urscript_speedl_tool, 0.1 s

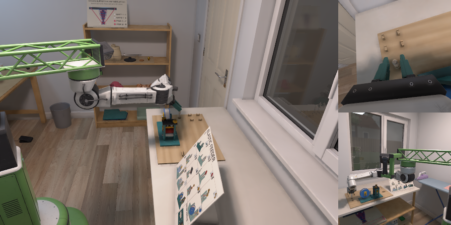R 99 766 1502, 70 71 0, 0 0 -100, 31. Base. Camera 1659, 2 47 88, 100 -3 0

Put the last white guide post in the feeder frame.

speedl(in_tool([-0.025, 0.002, 0.036, 0.00, 0.00, 0.00]), a=5)
rq_move(172)
set_base([0.000, 0.000, 0.00])
